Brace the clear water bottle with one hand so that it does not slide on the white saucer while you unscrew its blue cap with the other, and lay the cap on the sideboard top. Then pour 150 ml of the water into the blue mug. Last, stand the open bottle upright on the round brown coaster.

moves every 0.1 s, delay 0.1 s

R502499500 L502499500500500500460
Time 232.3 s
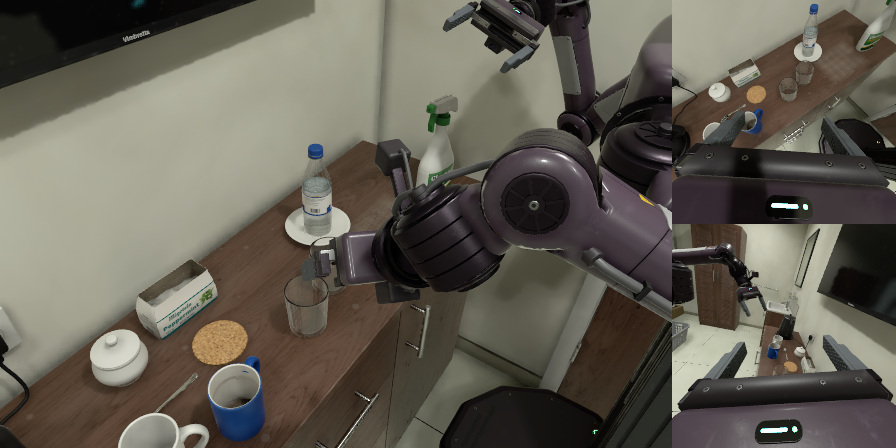C539 R556574458434507425428465560110e637633506 L506603358470573561595514529110e596574291

R499501498498501501500 L501499503500501500460
R495504496495502503500e509510489 L501500508501502501460
R489510493492504504500e520517481 L500501517502504502500
R483517491488508504500e523525466 L500501527503506502500
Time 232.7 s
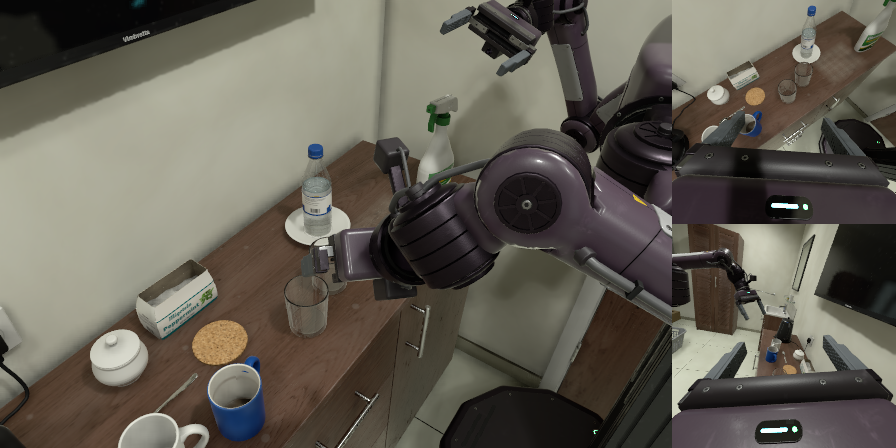C539 R553576456431500427431467565110e642637501 L506603362472572563595515526100e594575291

R475526492485512502500 L499503538505508503460
R469537495484515499500 L498504547506511504500
R467546502486517493500 L498504552505513505500
R467553510490519487500e517512456 L498505554504513506500
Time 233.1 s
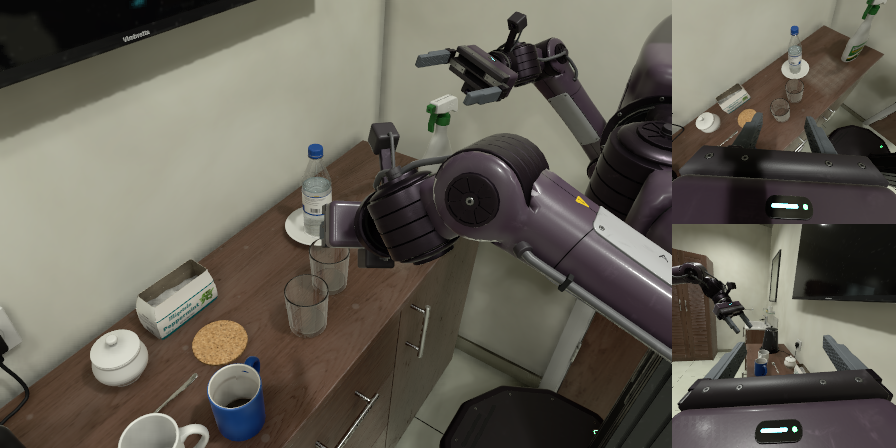C539 R540592453417488445447486583110e652649479 L504605381479566572598518512060e582577290

R469558518495521482500e511508466 L498505556502513507500
R472560524499522479500e505505475 L498505555500513508500
R473560527501523479500e500503477 L498506554498514508500
R474559528502524480500e499502486 L498507554495514509500
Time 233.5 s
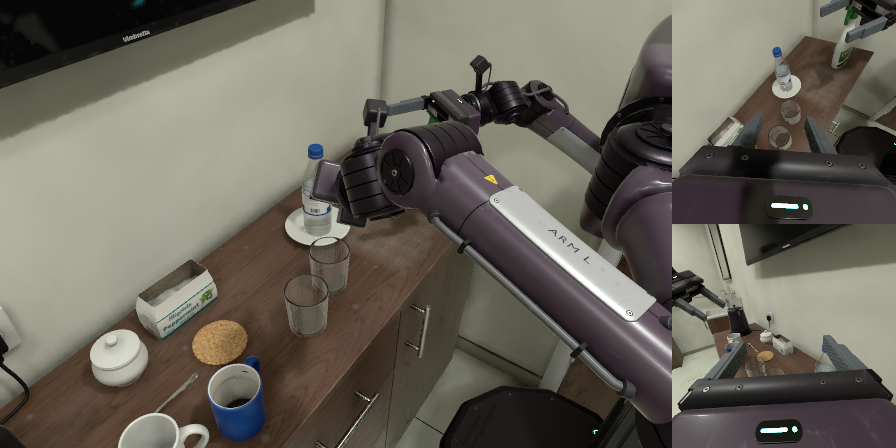C539 R526618463404512475475500597110e655651466 L503608405488564576595528492060e560575295

R473556526502522482500e497499510 L498508553492514509500
R473553523501520485500e490495532 L498508552489515509500
R474545520501517489500e483493536 L497508552486516509500
R477534516501513493500e479493530 L497508551483516509500
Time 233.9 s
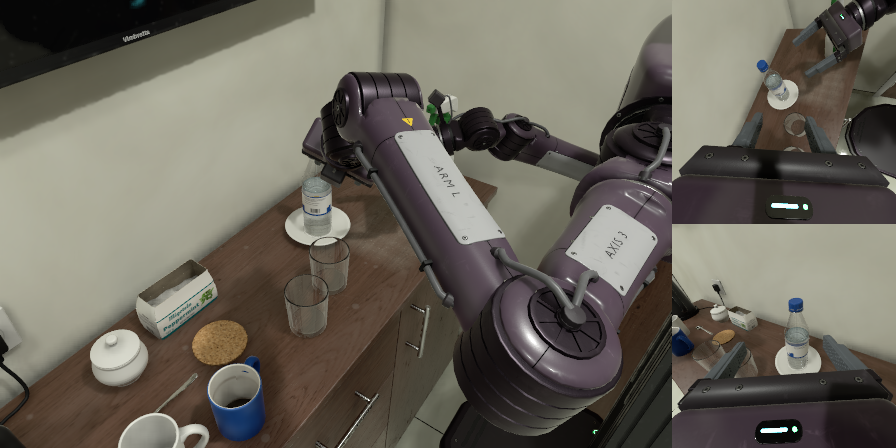C539 R513641472406535504504501600110e651650475 L500612428496575566586537465060e530575314

R482521511501508497500e480494522 L498508550480516509500e447484581
R488511506501504499500e485496514 L499509549478517508500e461467589
R495504503e491497508 L499507546477517507500e477457590
L499506541477515506500e493455589
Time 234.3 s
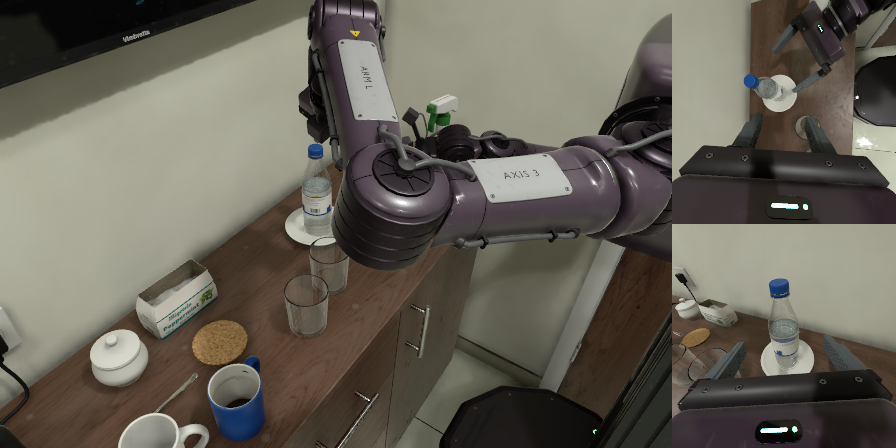C539 R507648475408538511512500599110e645648482 L498617450501592539569528433060e512563351

L498506537479513505500e507459587
R501499499 L496508534481512503500e519465584
L493510532483510502500e530474583
L491509530487508502500e535486578
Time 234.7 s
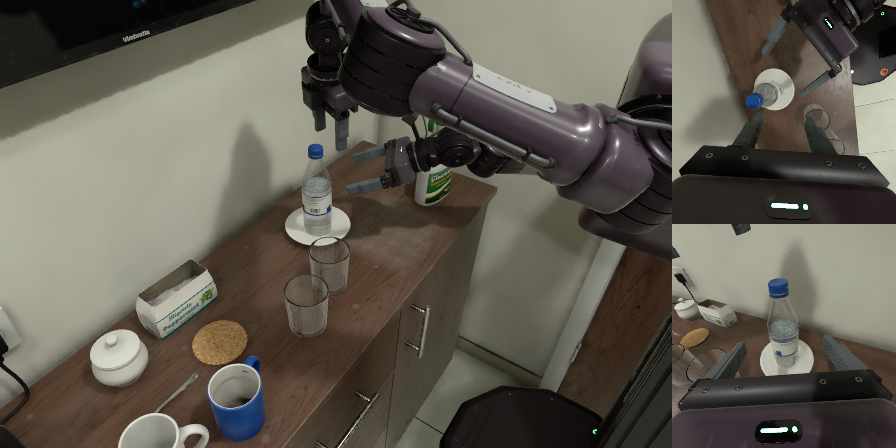C539 R507648475408538511512500599110e645648482 L496621465502600510554507416060e519547388

L490509527490506502500e538499570
L491507520494504502500e531507553
L494505512e518510531
L496504504e508508515
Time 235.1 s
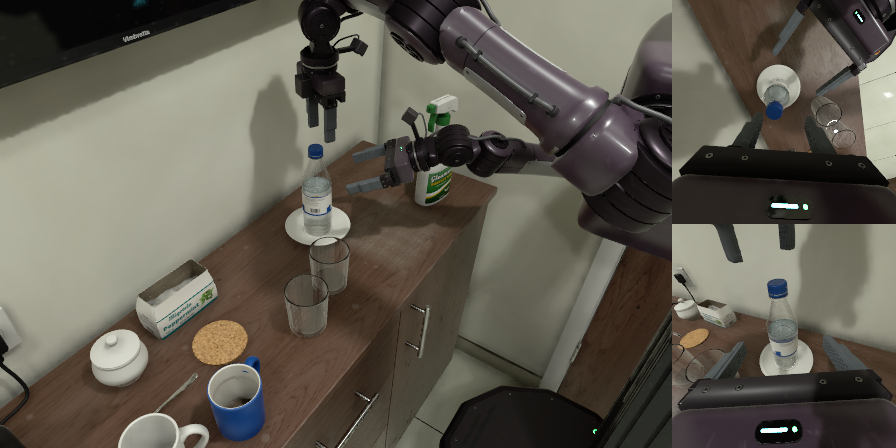C539 R507648475408538511512500599110e645648482 L491624475500600499548499412060e531548410

hold
hold
hold
hold
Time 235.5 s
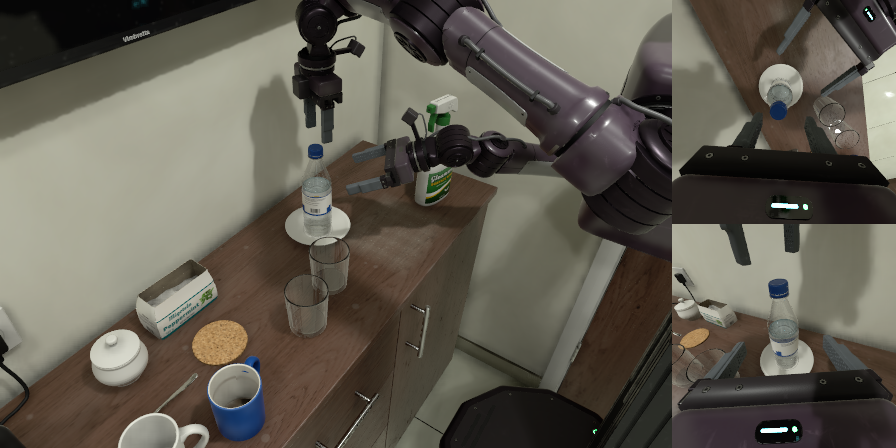C539 R507648475408538511512500599110e645648482 L491625475500600500548500412060e532548411

L502499499
hold
R501498499 L503499497
L503499497
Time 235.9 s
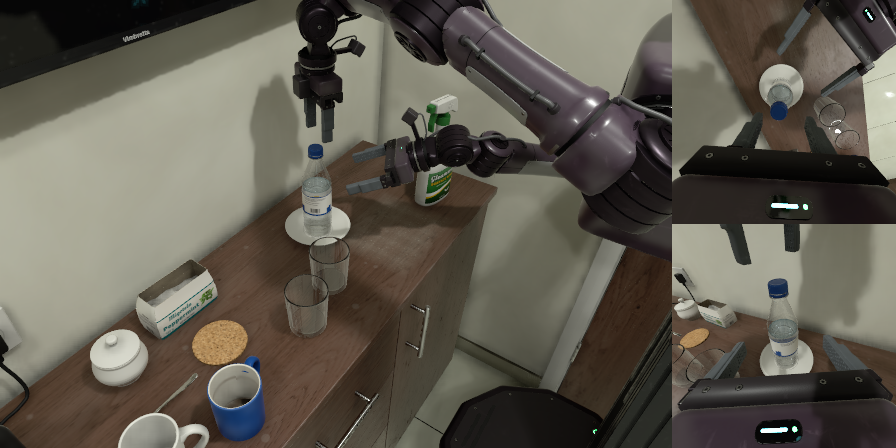C539 R507648475408538511512500599110e645648482 L491624475500600500548500412060e532548410

R501499499
hold
hold
R498503499
R494507499e492497507
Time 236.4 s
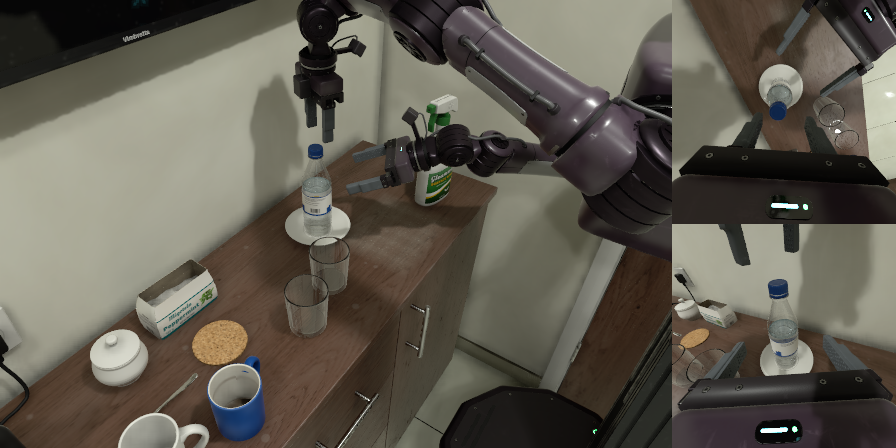C539 R507648475408538511512500599110e645648482 L491624475500600500548500412060e532548410

R487512500e486493516
R480518502e480490519
R476521502e475489517
R474521502e473491508
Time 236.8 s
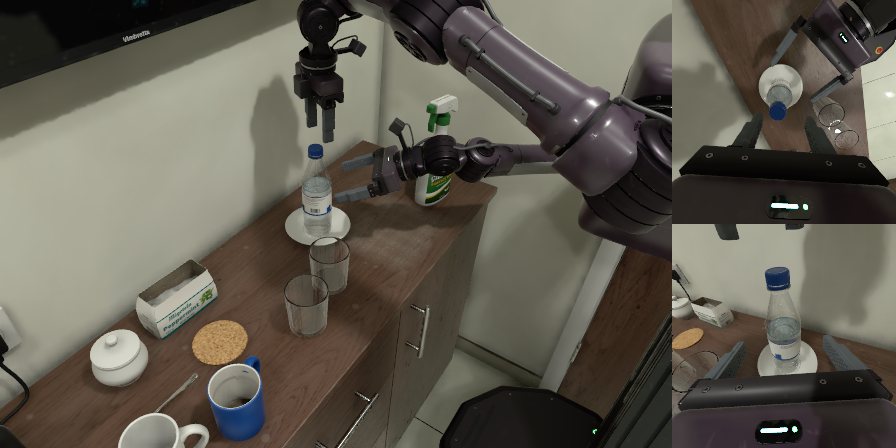C539 R498656476408538511512500599110e637644489 L491624475500600500548500412060e532548410

R473517502e473494498
R474512501
R478508501
R482504501
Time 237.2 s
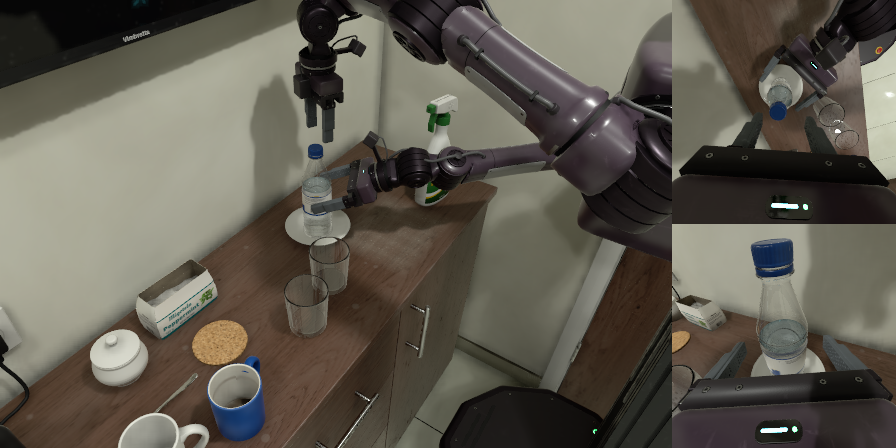C539 R486663477408538511512500599110e626641487 L491624475500600500548500412060e531548410

R487501501
R493500500
R498499500
R500499500
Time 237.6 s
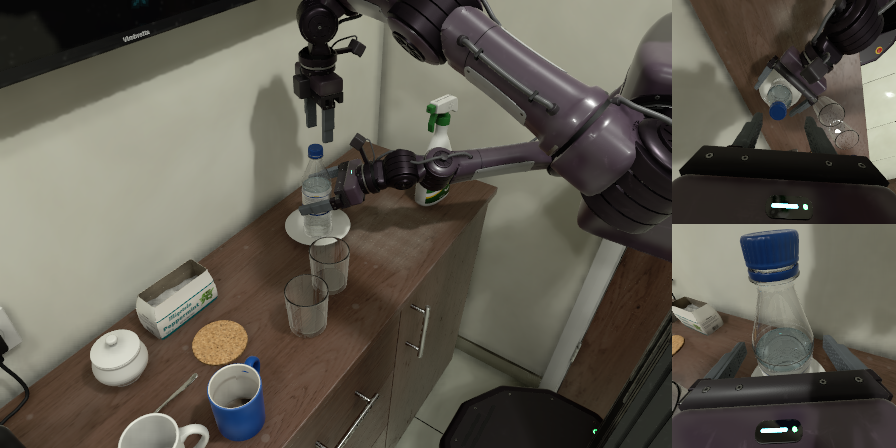C539 R482663477408538511512500599110e622640486 L491624475500600500548500412060e531548410

hold
hold
R501499499500500501460 L501502499
R501499499500500501460 L500505500
R501500499500500500460 L499510501e503505506
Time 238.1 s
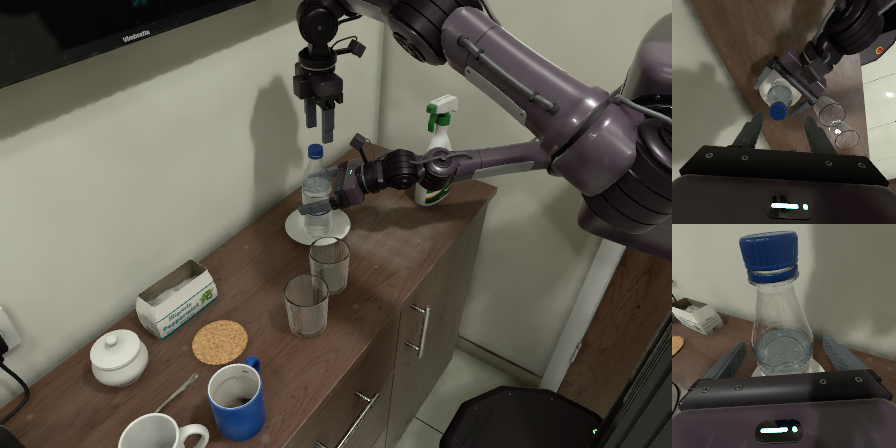C539 R482663477408537511512500599110e622640486 L491625475500600500548500412060e532549411

L498514501e503505506
L498516501500501500500e502508506
R501499499500500500460 L499516501
R501499500500500500460 L500514500
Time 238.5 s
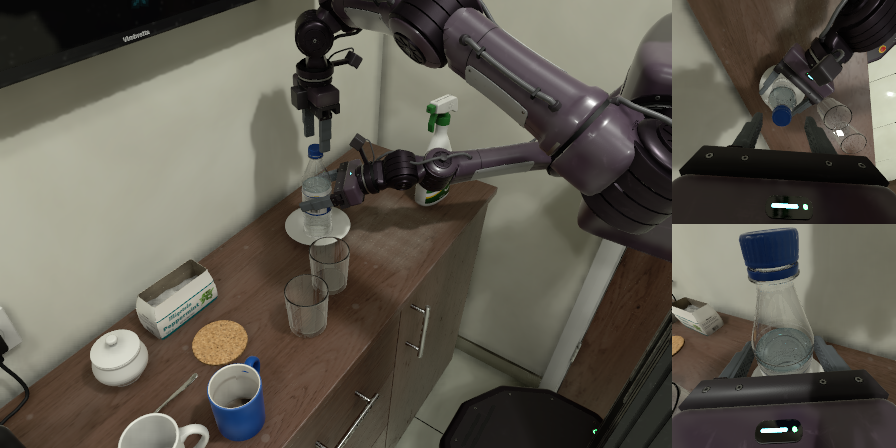C539 R482663477408537511512500599070e622641486 L489632476500600500548500412060e532550412

R501499500500500500460 L501510499
R501498499500500500460 L501506498
R501499499500500500490 L501504498
R501499499500500500490
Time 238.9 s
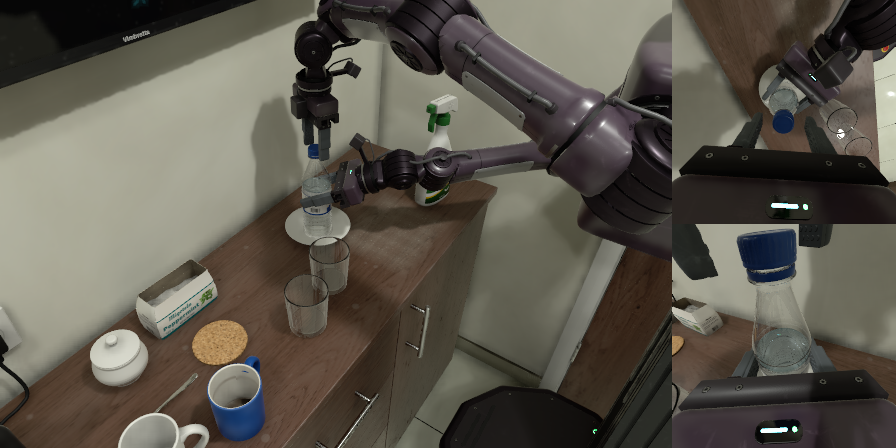C539 R482663477408537511512500599060e622640486 L489636477500600500548500412060e531552412

R501499499500500500490
R501499499500500500490
hold
hold
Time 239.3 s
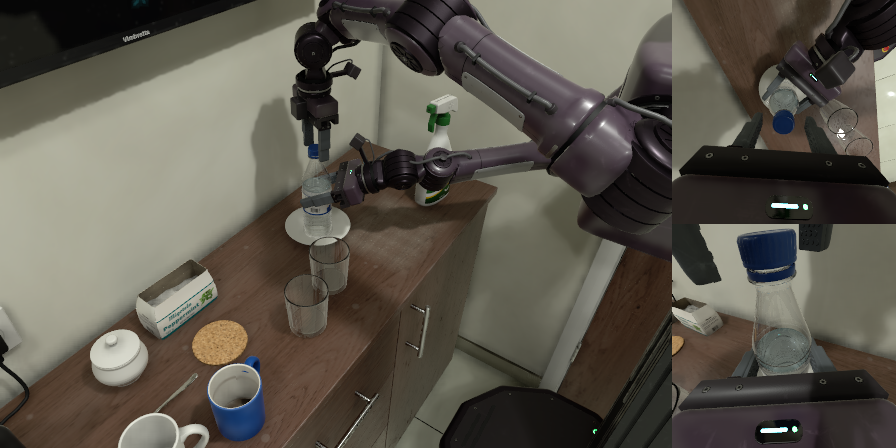C539 R482663477408537511512500599060e622640486 L489636477500600500548500412060e531552412

hold
hold
L502500498
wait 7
L501500498500500500460
L501500498500500500460
L502499498500500500460
L502499498
hold
L501500498500500500460
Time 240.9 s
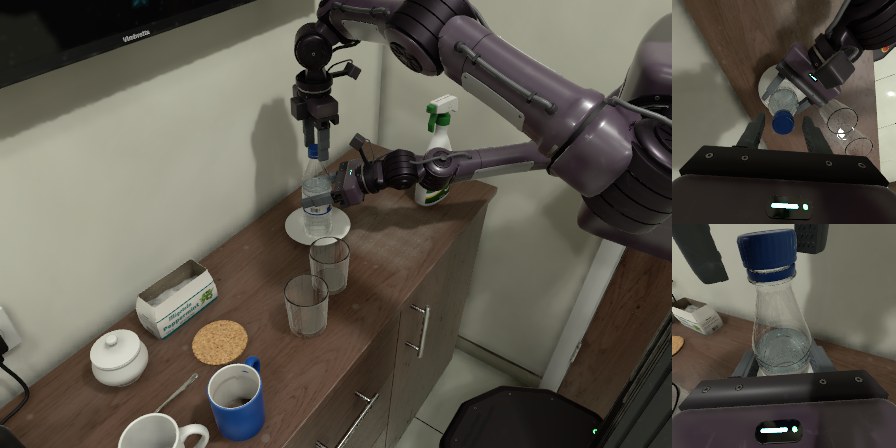C539 R482663477408537511512500599060e622640486 L489636476500600500547500412039e531552412

L502500498500500500468
hold
L502500498500493500500
L501500498500482500500
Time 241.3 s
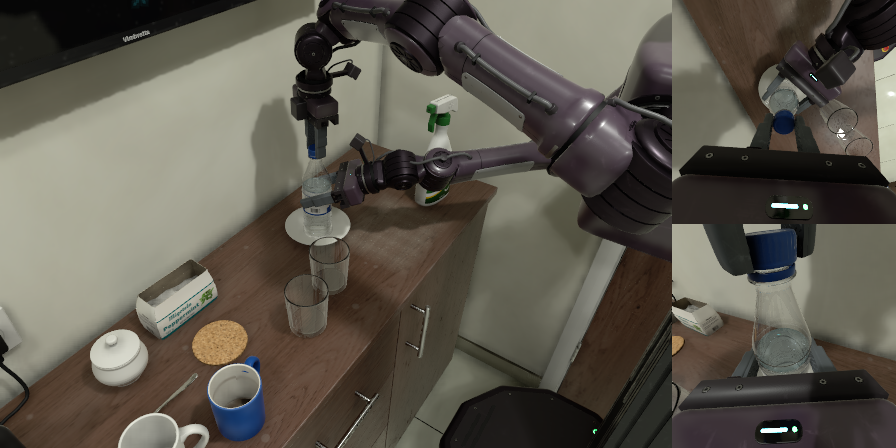C539 R482663477408537511512500599060e622640486 L489636476500600500549500413030e531552412

L501500498500469500500
L501499498500457500500
L501499498500450500500
L501499498500449500500e502507505
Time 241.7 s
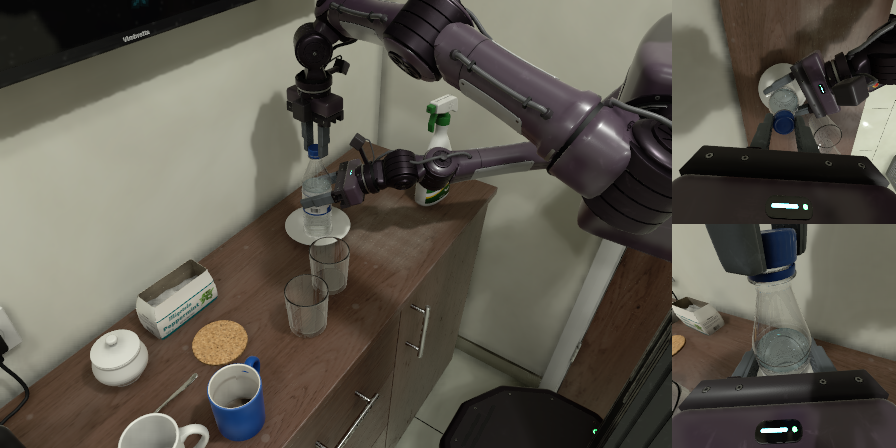C539 R482663477408537511512500599060e622640486 L489636477500600500586500449030e530556413

L502500498500449500500
L502500497500449500500e501502502
L502500497500449500500e502499502
L502500497500449500500
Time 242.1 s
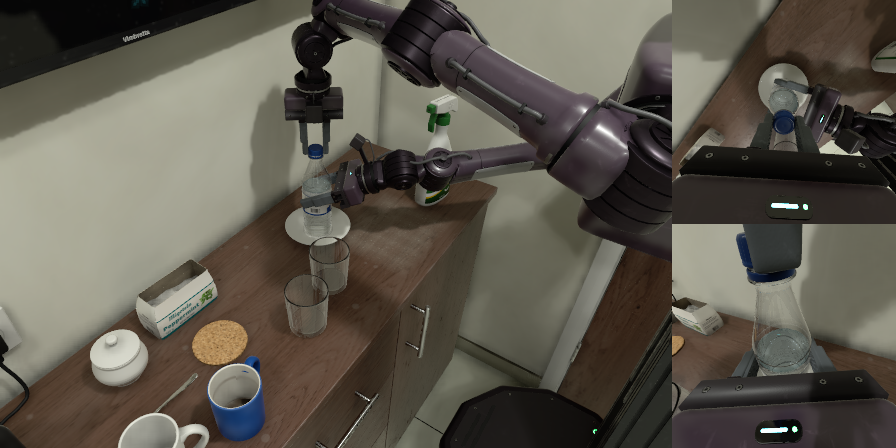C539 R482663477408537511512500599060e622641486 L489636477500600500597500524030e530556413

L502500497499450500500e502505504
R501499500 L502500497499449500500e503502504
L503500497500449500500e501503503
L502500497500449500500e502503504
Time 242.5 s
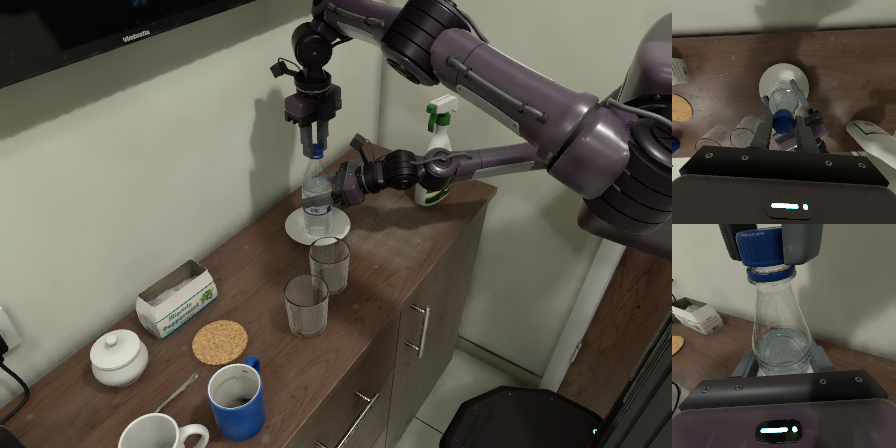C539 R482663477408537511512500599060e622640486 L489636476500600500560499580030e530556413

L502500497499449500500e504502505
L503500498499450500500e504504506
L503500498499450500500e503504504
L503500497500449500500e502502504
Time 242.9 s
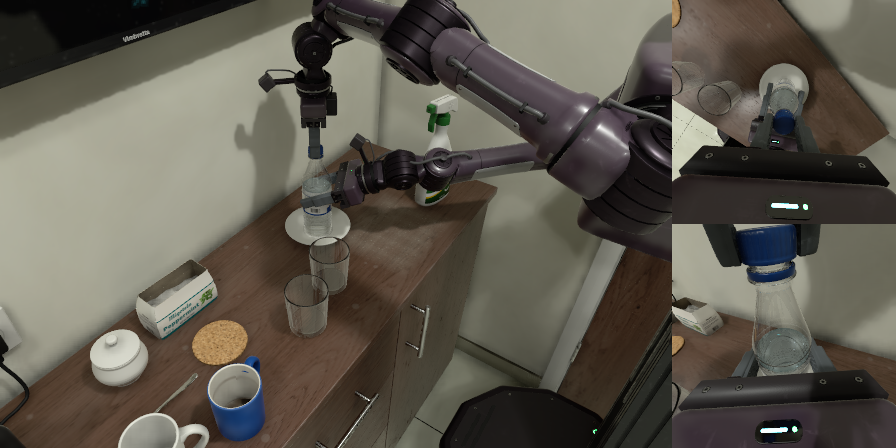C539 R482663477408537511512500599060e622641486 L489636476500600500477499597030e530556412

L503500497500449499500e502504504
L503500497500449499500e502505505
L503500498499449499500e504505506
L503500498499449499500e504504506
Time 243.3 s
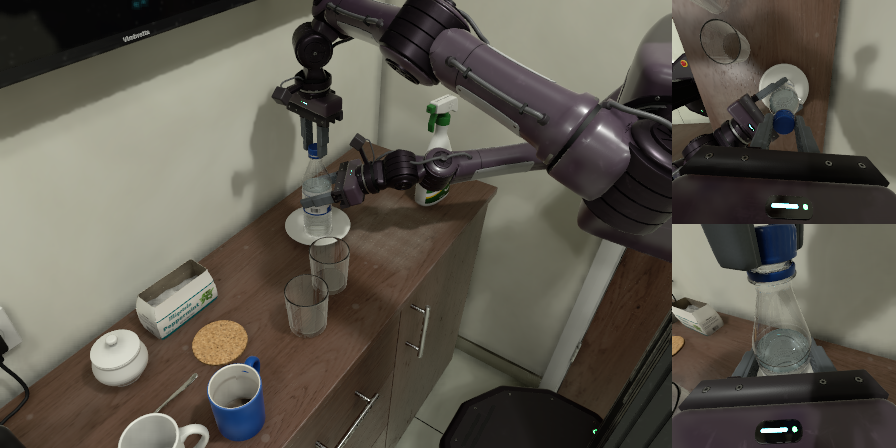C539 R482663477408537511512500599060e622641486 L489635476500600501415500553030e529556412

L503500498500449500500e503504506
L503500498500449499500e503502504
L503500498500449499500
L503500498500449499500e502505505
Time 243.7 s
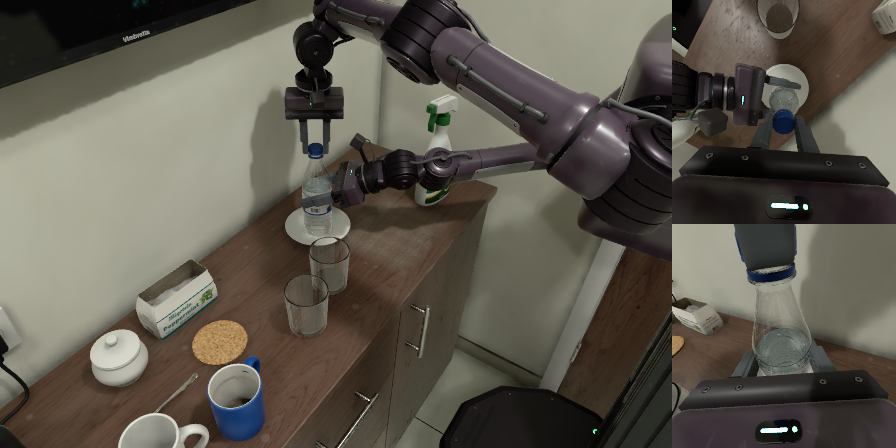C539 R482663477408537511512500599060e622641486 L489635476500600500402500478030e530556412

L503500498500449499500e502504504
L503500498500449500500e502505504
L502500499500454500500
L501500498500464500500
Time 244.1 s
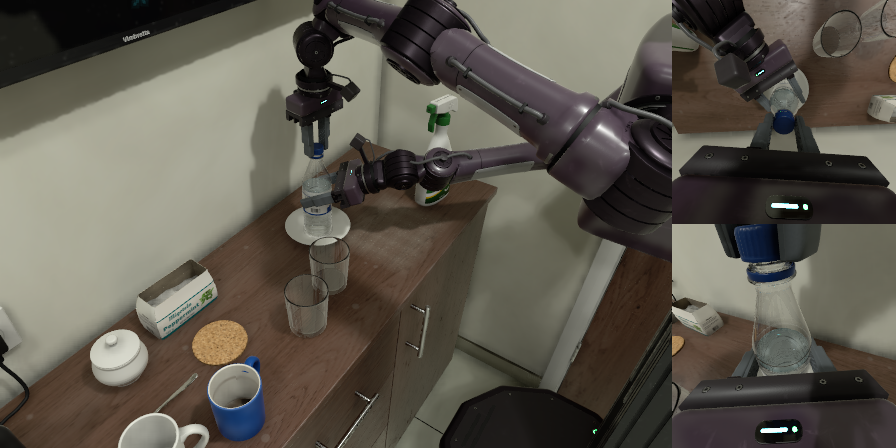C539 R482663477408537511512500599060e622641486 L489635476500600500446500416030e530557413

L502499498500477500500
L502496498500490500500e503499503
L502495498
hold
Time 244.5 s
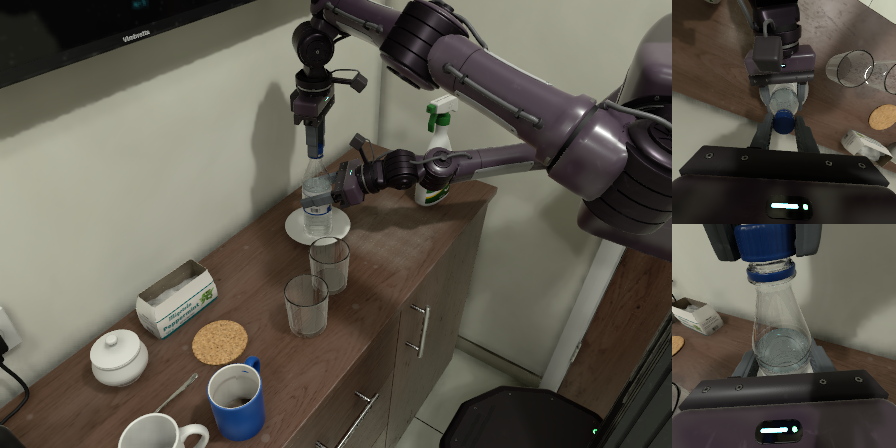C539 R482663477408538511512500599060e622641486 L489635476500600500472500404030e530557413

hold
hold
L502496498
L502492498
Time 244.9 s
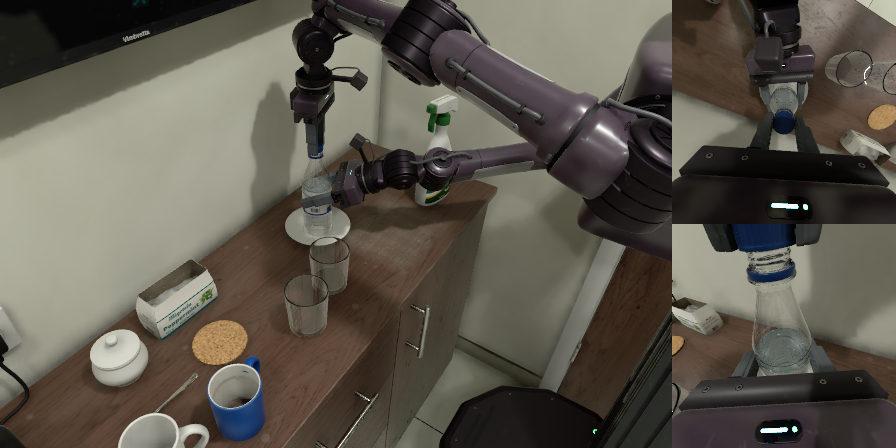C539 R482663477408537511512500599060e622640486 L489634476500600500472500404030e530556413

L501486497
L501482495e506489501
L497481489500501500500
L492483482500503500500
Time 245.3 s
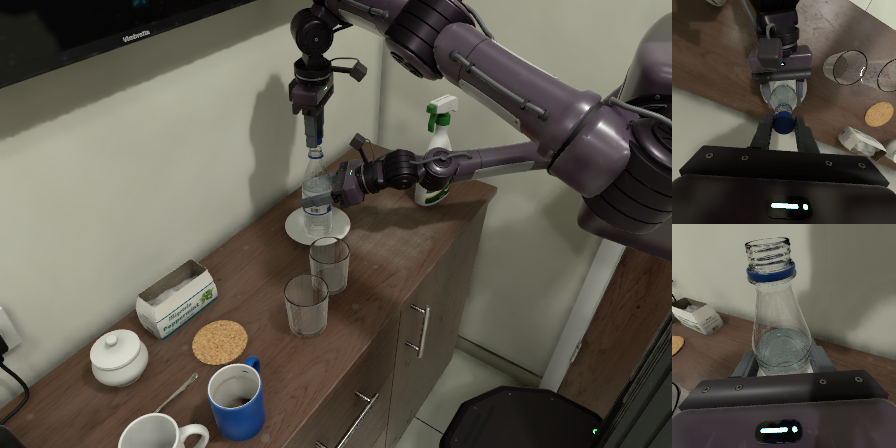C539 R482663477408537511512500599060e622640486 L489628476500600500471500404030e531551412

L488493476500511499500
L487503473500520500500
L488513475500532500500
L490519479500542500500
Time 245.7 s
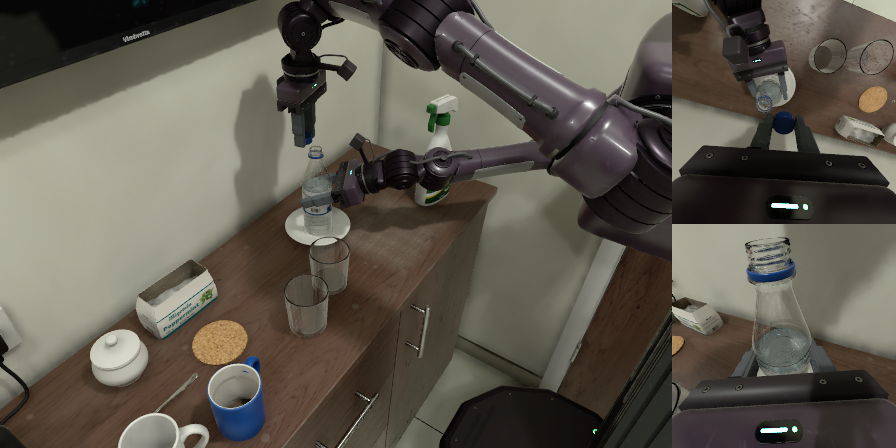C539 R482663477408538511512500599060e622640486 L483626466500600500450500413030e526548403

L491523482500548500500
L492524483500551500500e490511489
L493525483501552500500e488515489
L492525483501552501500e488517490
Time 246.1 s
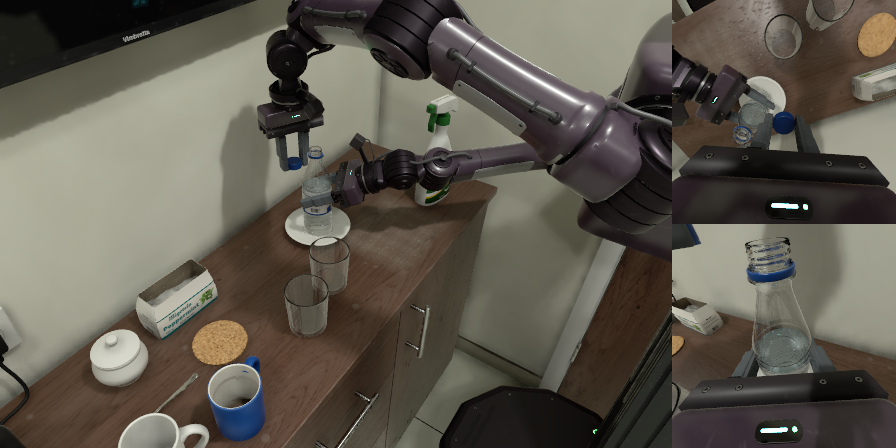C539 R482663477408537511512500599060e622641486 L478637458501600500404501470030e521550396

L493525484500552501500e490518492
L493525484500553501500e490521494
L493524484500553500500e491521493
L492524483500552500500e493518494
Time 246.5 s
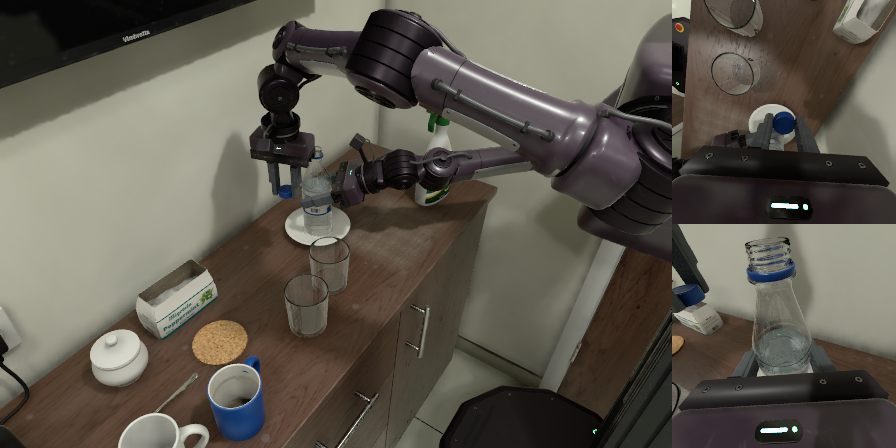C539 R482663477408538511512500599060e622640486 L474648451500600500413500548030e516558391

L492524484500552501500e494518495
L493525483500553501500e494520495
L493524484500552501500e494522494
L493524485501552500500e496520497
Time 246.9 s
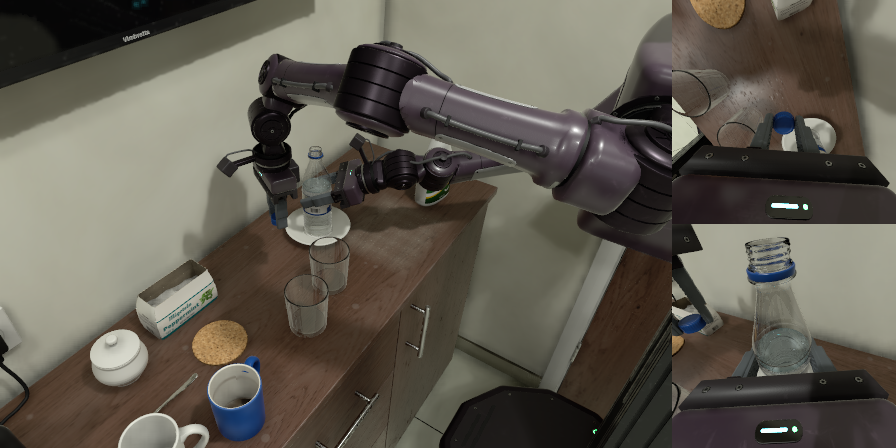C539 R482663477408537511512500599060e622641486 L471658445500600500465500594030e514563388

L493526485500548500500e497520499
L493527488500542501500e497522501
L495530492500531501500e500525506
L496531496500519500500
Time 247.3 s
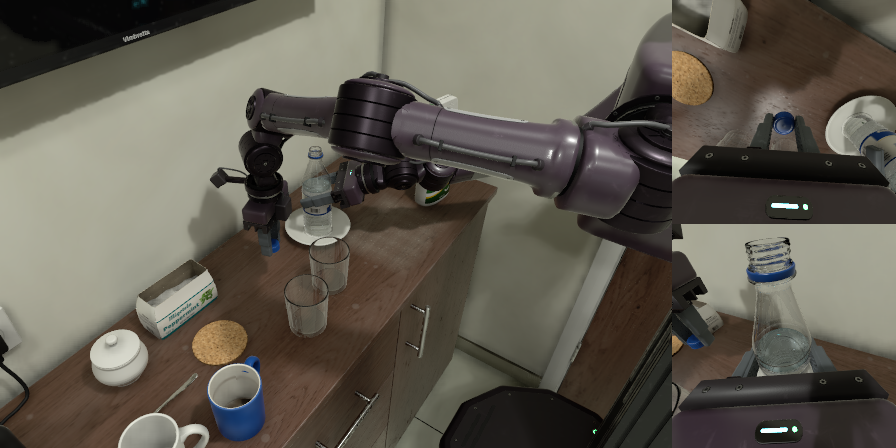C539 R482663477408538511512500599060e622640486 L466672438500600500540500591030e512574386

L497530500500510500500
L499527501
L500520501e507523512
L501513500e506518509
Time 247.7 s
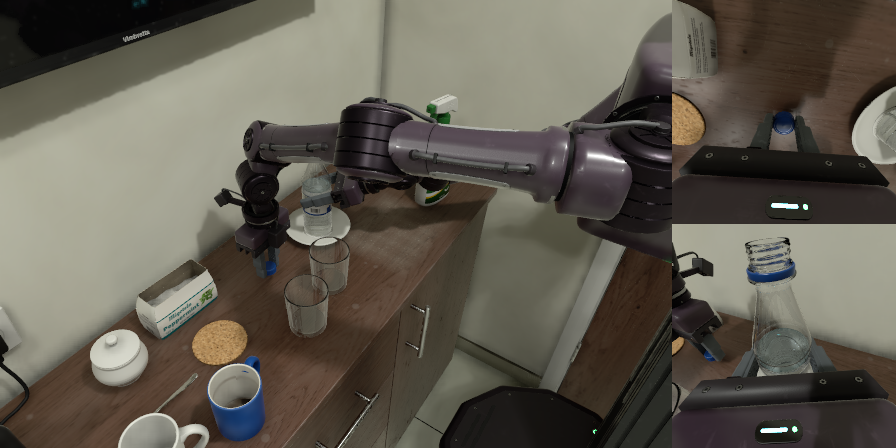C539 R482663477408538511512500599060e622641486 L465685438500600500552500585030e514583391

L502507499
L502503500
hold
hold
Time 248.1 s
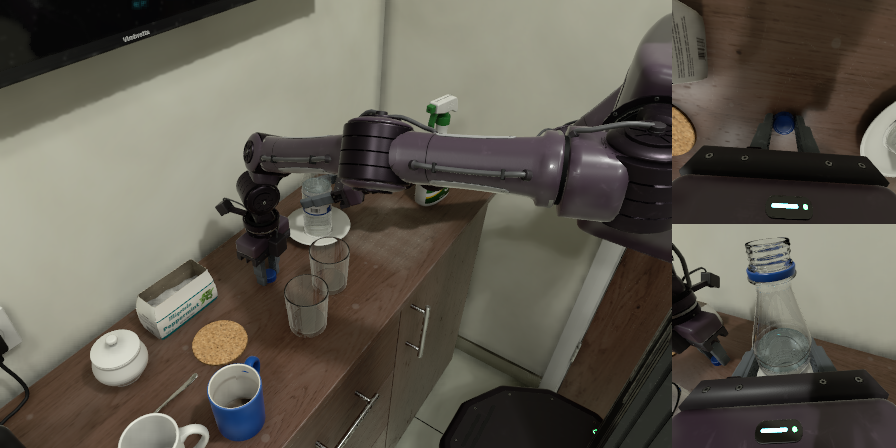C539 R482663477408537511512500599060e622641486 L464688438500600500552500585030e515586392

hold
hold
hold
hold
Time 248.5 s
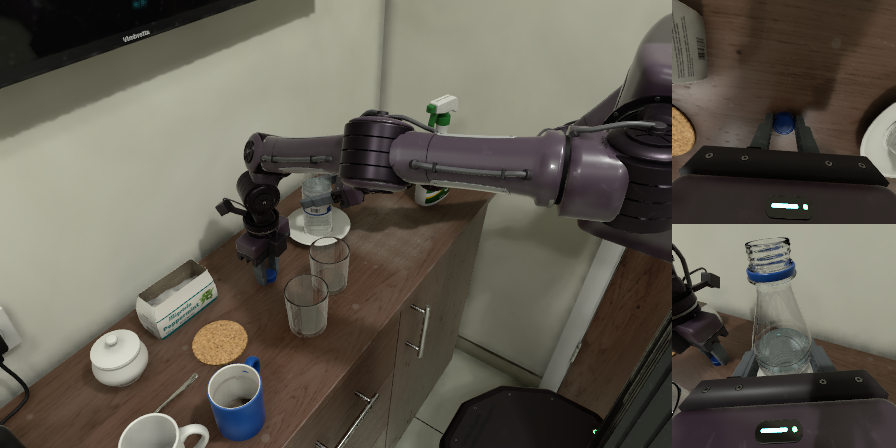C539 R482663477408537511512500599060e622641486 L464688438500600500552500585030e515586392

hold
R502498501500500500539 L502499499500500500540
L502499499501500500540
L502499499501500500540
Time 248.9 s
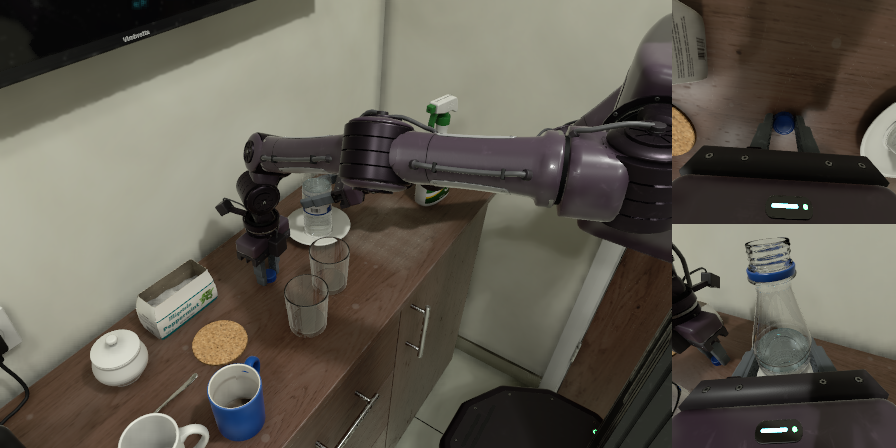C539 R482663477408537511512500599067e623641486 L464688438500600500552500585030e515585391

L502499499500500500540
R501500500 L502500499499500500540
L502500499500500500540
L502500498500500500529
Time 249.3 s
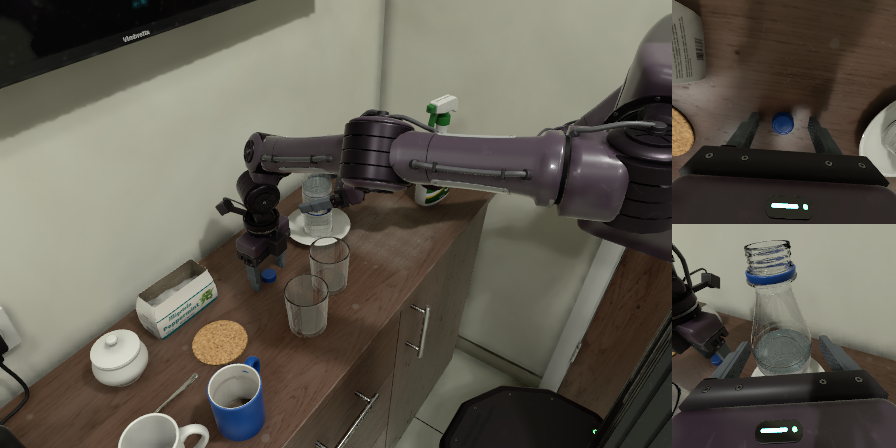C539 R482663478408538511512500599099e622641486 L464688439500600500552500585074e515586392

hold
hold
hold
R503499500 L502498499
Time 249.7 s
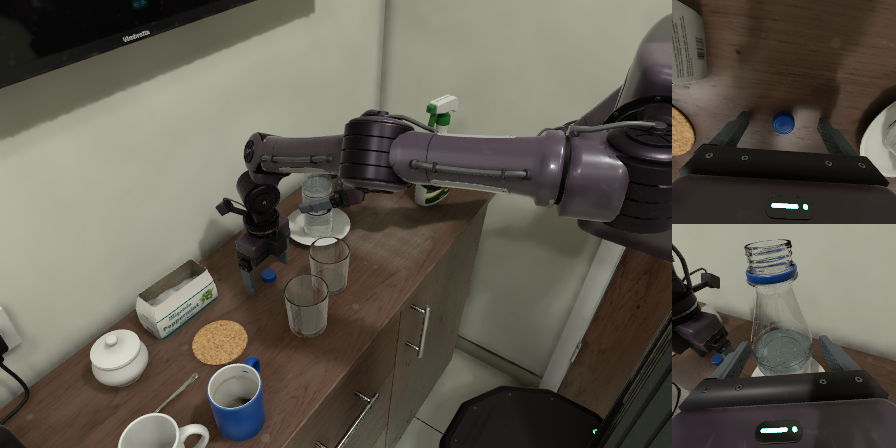C539 R482663477408538511512500599099e622641486 L464688438500600500552500585099e515586392

R506498499 L502494499
R512497498 L502488499
R519495498 L503481500501500501500
R525491498 L505476501502501502500
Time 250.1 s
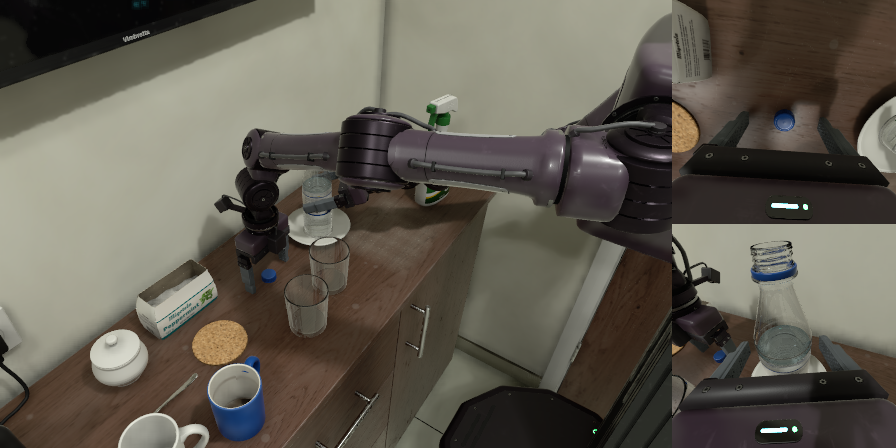C539 R485663477408538511512500599099e625641487 L464685438500600500552500585099e514584391

R530489498 L508472501504502503500
R530484500499502499500e522503504 L513471504508504506500
R529477502498504497500 L518473507512506509500
R526469505498506495500 L522475509516507511500
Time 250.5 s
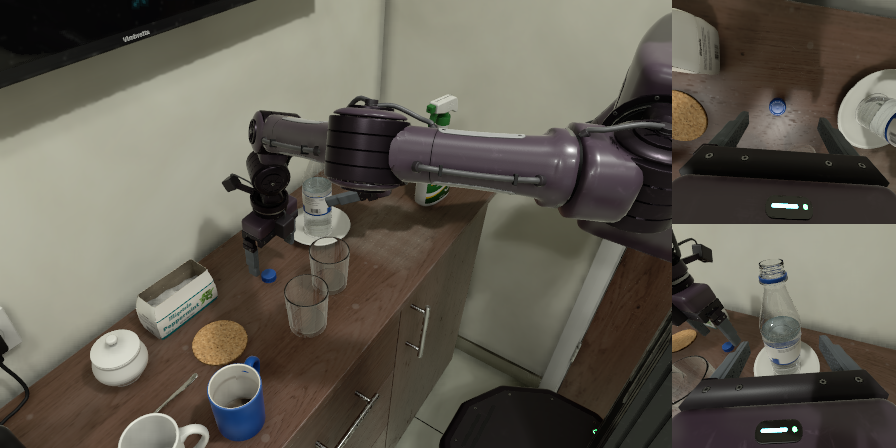C539 R498657477409539513514501599099e635643490 L468674440493599510556496583099e511575378

R522462510498508494500 L526477512518508513500
R519457514497510492500e492499499 L529478513519509515500
R518453516497511491500e483500494 L530478514519509517500
R518451516497512491500e476498493 L530477513519509517500
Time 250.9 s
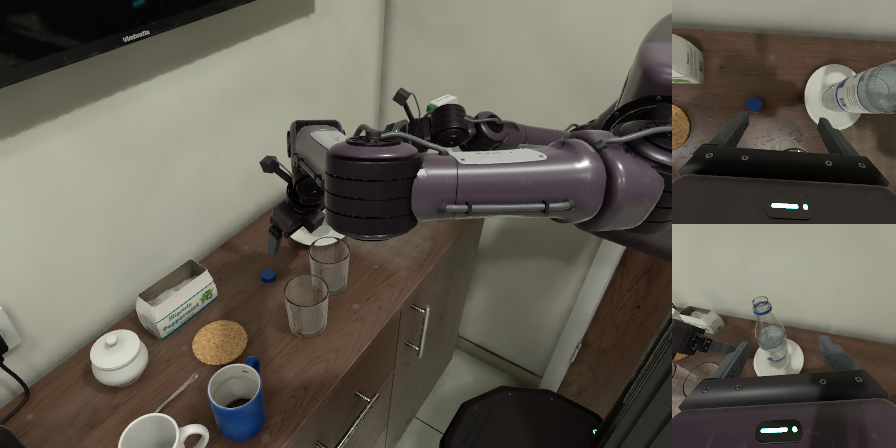C539 R508637482417550524529503596099e636642491 L481662446472587541569488571099e512572349

R517450516497513492500 L530477513519508518500
R517451516497512492500 L530477513518507518500
R517452516497512492500 L530477512517507519500
R516456514497511493500 L527479513517506518500
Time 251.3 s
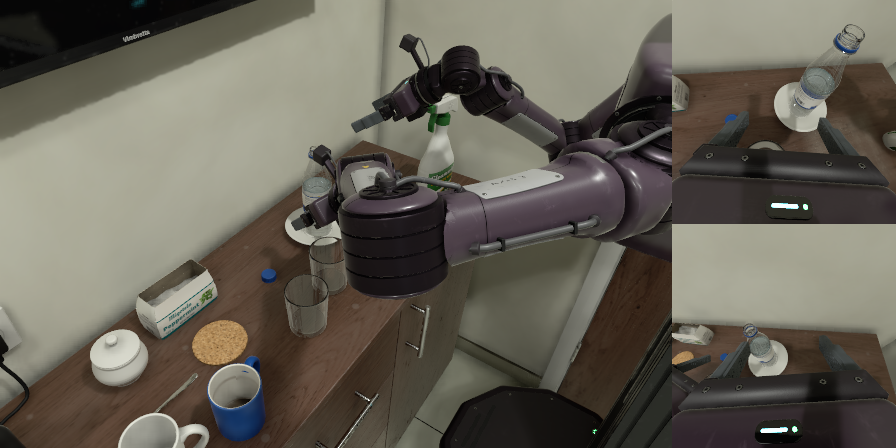C539 R516616489429561535546502589099e623639490 L494652451457562566580492560099e516576335

R514463511498510494500 L522484515515505516500
R511473509499508495500 L515490516511504514500
R507482507499505497500 L508496516508502510500e495517515
R504490504 L503501514505502506500
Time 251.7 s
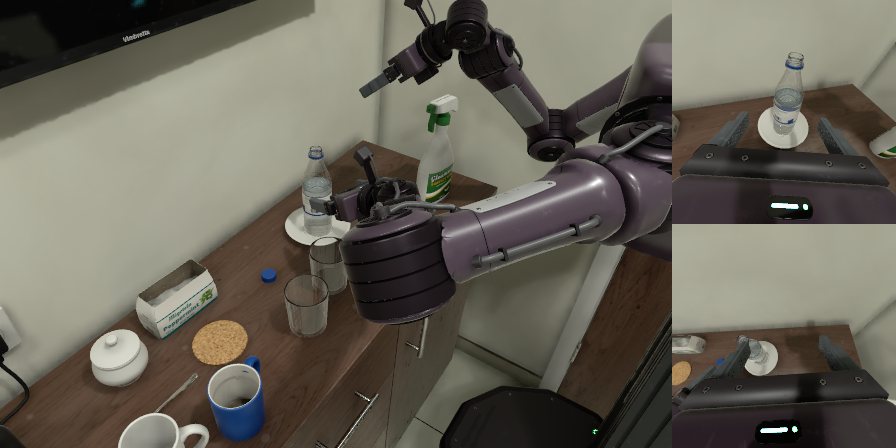C539 R520604493438567541556500583099e613633491 L500647458450540577584499555099e515583337

L500503511503501503500
R502498500 L500502507
L500501503500500501500
hold
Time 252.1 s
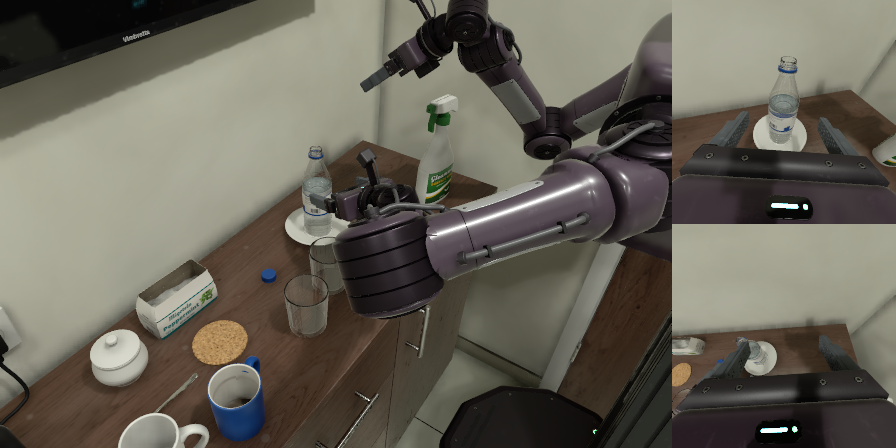C539 R520603493438567542556500583099e612632491 L499648461450537578584500554099e514585341

hold
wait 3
L502499502
hold
L501499501
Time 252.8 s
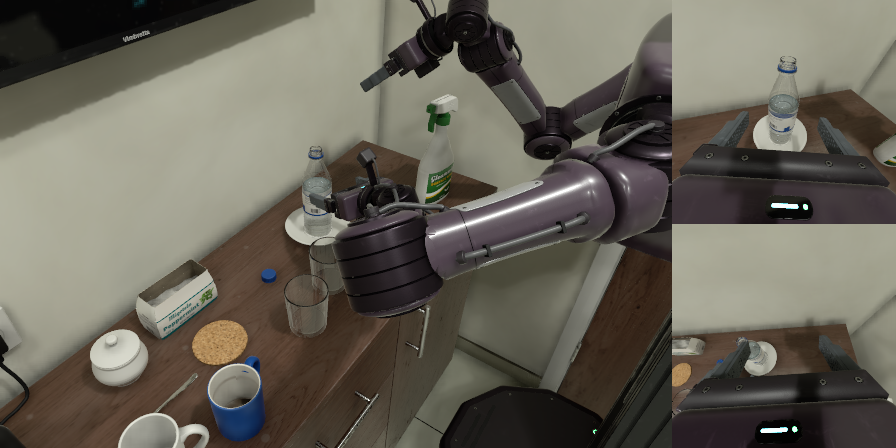C539 R520603493438567542556500583099e612632491 L499648461450537578584500554099e514585341

hold
hold
L500503502
L497507506
